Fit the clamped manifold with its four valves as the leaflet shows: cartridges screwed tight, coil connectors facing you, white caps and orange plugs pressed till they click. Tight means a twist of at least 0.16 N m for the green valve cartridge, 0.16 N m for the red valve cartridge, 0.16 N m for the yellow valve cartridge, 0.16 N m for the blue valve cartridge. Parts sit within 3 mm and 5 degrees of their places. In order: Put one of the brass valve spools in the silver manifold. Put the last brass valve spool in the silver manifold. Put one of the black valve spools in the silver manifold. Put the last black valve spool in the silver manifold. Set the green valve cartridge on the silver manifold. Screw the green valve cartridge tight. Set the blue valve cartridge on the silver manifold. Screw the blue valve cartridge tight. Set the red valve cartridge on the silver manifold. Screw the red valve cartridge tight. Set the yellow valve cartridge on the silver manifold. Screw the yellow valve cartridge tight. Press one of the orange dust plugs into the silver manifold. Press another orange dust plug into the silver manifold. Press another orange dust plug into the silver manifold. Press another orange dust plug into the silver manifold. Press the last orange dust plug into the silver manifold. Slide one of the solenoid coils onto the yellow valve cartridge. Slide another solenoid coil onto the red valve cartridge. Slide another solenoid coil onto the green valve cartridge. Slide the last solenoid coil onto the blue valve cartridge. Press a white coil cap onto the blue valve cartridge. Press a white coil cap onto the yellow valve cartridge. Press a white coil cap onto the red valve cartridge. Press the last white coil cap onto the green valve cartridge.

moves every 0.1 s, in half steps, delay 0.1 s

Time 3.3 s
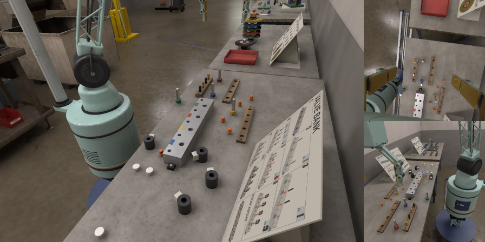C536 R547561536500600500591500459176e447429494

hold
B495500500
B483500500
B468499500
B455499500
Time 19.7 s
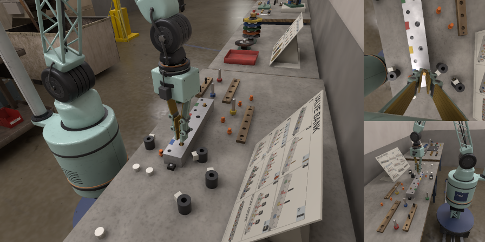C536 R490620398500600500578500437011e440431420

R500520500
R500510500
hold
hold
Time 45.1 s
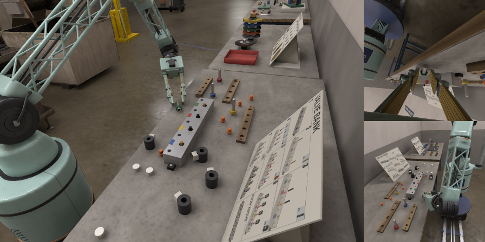C536 R485637484511549414599500513038e438498501

hold
R500500500502500501462
hold
hold
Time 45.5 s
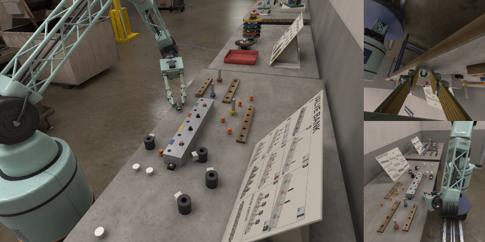C536 R485637484511550414599500513038e438498501

hold
hold
hold
R500496500
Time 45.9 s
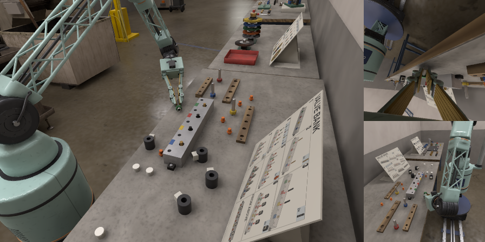C536 R485637484511550414599500513014e438497501

R500480500506498506500
R501460498513496512500
R503442497524496522500
R508436494534494532500
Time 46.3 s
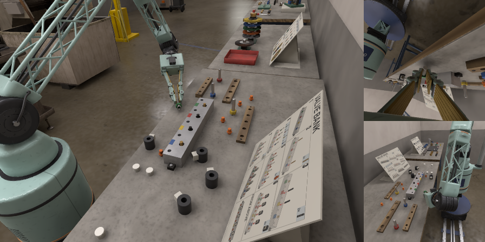C536 R485632484510556418599505516014e437492498

R514432490540492540500
R521432486544490541500
R530438478546488540500
R536444473548488540500
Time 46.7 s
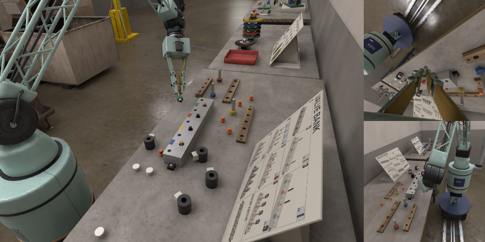C536 R489618481498578437593525527014e436470476

R541454469549486538500
R546464468550484534500
R549472463551482533500
R552476462553482531500
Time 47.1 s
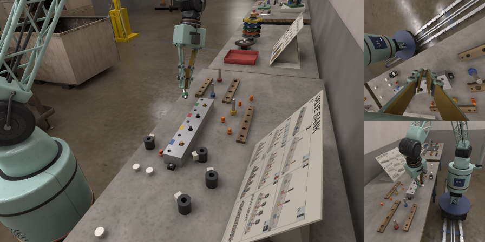C536 R497609475481592466581534548014e440456451

R554484462552484527500
R554488460553484525500
R557494459554482523500
R560498456556482522500
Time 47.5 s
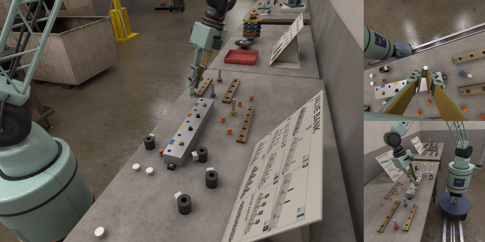C536 R508606467466594498567526570014e450454431

R557504459553486519500
R552512460547488517500
R538518472536490511500
R522524484525494508500
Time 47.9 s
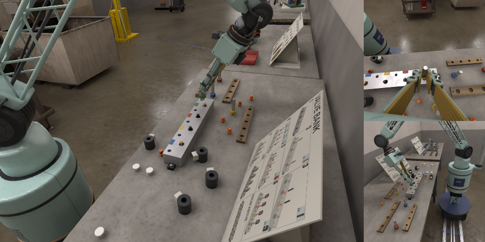C536 R520607458452583528555504583014e469464412

R506520494512498502500
R503510497504500499500
hold
hold
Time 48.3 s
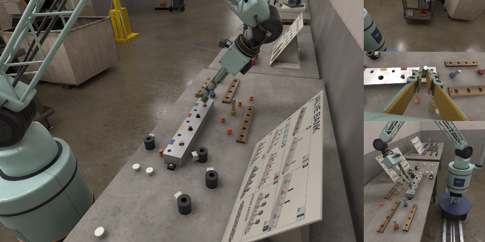C536 R521610457451581533555499584014e473467410

hold
hold
R497506501
R497512503
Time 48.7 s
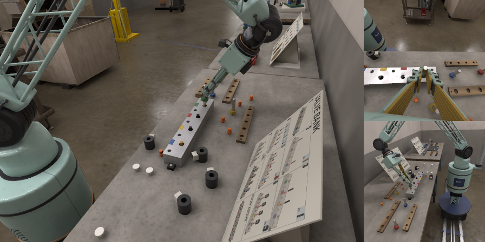C536 R521610457451581532555499584014e472467410

R497516501
R500516500
R500518500
R500518500
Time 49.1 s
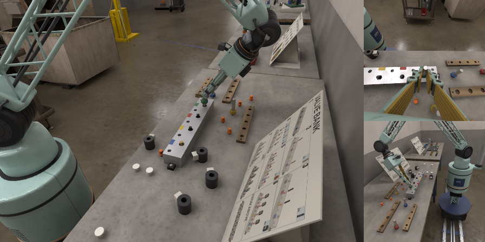C536 R520613457451581532555499584014e474468411

R500516500
R500510500
R500506500
hold
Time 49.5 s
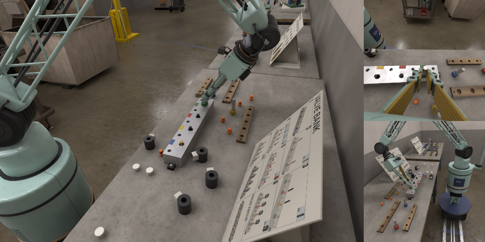C536 R520616457451581533555499584014e475470411

hold
R500502500500500500524
hold
hold
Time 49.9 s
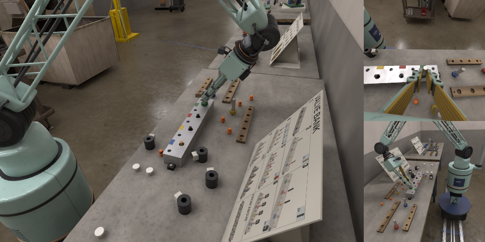C536 R520617457451581533555499584026e475470411

hold
hold
hold
R500492500499498497500
R500476500500494494500
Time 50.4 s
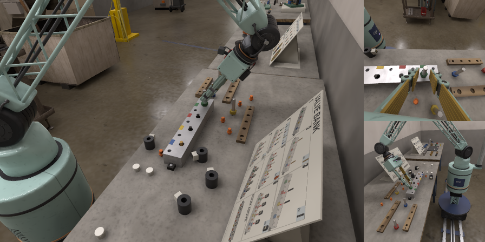C536 R520616457451581532555499584038e475470411

R500464500499484483500
R500462500499472468500
R499464502499460458500
R497464501496452453500
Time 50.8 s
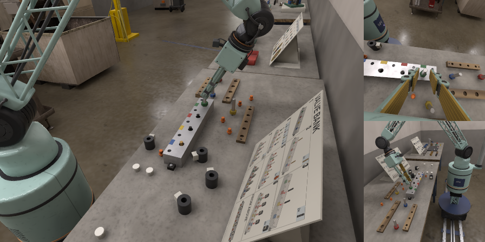C536 R520610457460588526541492591038e467463412

R497464503492448451500
R492464504488448452500
R489472507486452458500
R484480510485458466500
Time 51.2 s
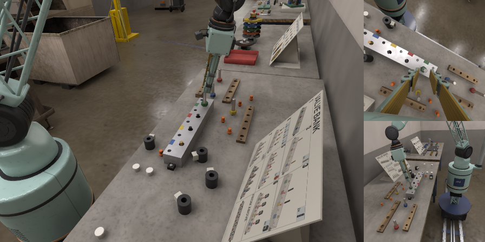C536 R519603458484598511502489599038e448448416

R486492510487466475500
R489502507488478484500
R494506505493488489500
hold
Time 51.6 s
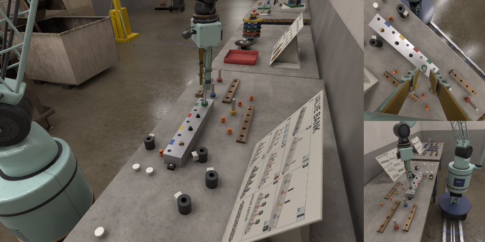C536 R517602459499600501480499598038e435442420

hold
hold
R500502500
hold
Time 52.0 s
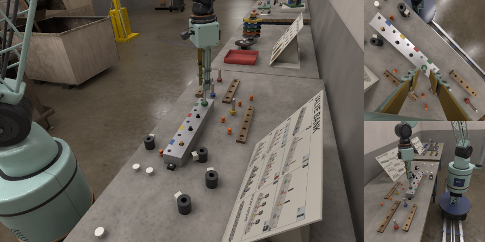C536 R517602460500600500479500598038e434442421

hold
R501502498
hold
hold
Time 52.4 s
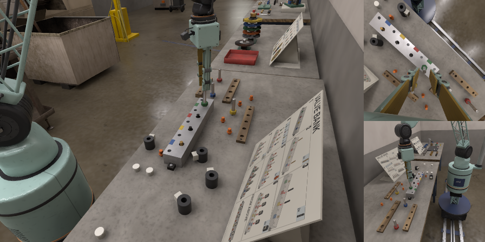C536 R517602459500600500479500598038e435442421

hold
R500528500
R498554499
R499560502
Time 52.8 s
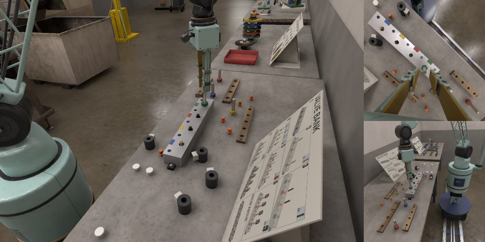C536 R517606459500600500479500598038e436442421

R497542501
R498522499
hold
R500498500500500500500
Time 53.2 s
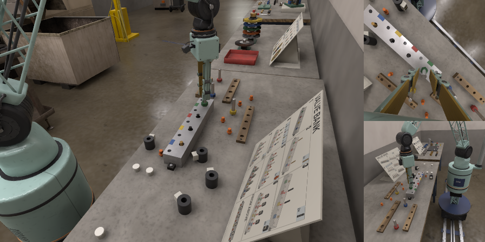C536 R516614459500600500479500598038e441446424

hold
hold
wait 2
R500498500
hold
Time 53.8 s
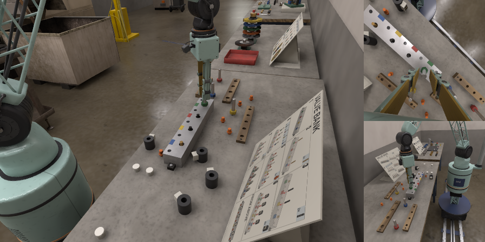C536 R516614460500600500479500598038e441446424

hold
hold
R500500500500500500462
hold
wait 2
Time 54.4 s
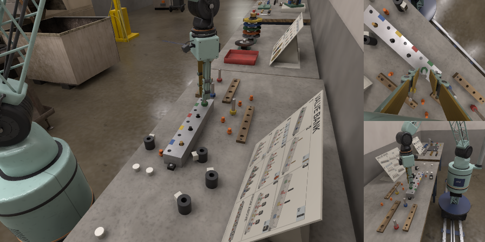C536 R516613460500600500479500598033e441446424

hold
hold
R500498500500506500500
R500498500500534500500
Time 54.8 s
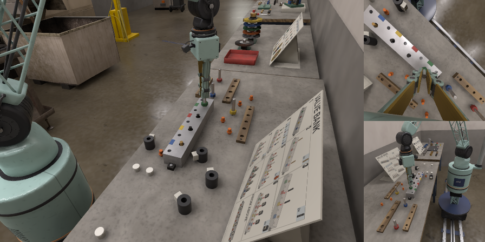C536 R516613459500600500480500598014e441446424

R500500500500564500500
R500500500500580500500
R500500500500582500500
R500500500500582500500
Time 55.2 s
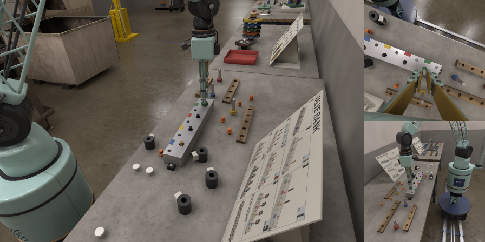C536 R516614460500600500525500597014e441446424

R500500500500582500500
R500500500500582500500
R500500500500582500500
R500500500500582500500
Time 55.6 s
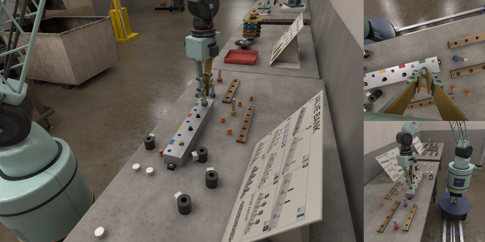C536 R516614460500600500576500565014e440446424

R500500500500582500500
R500500500500582500500
R500500500500582500500
R499500497500584500500
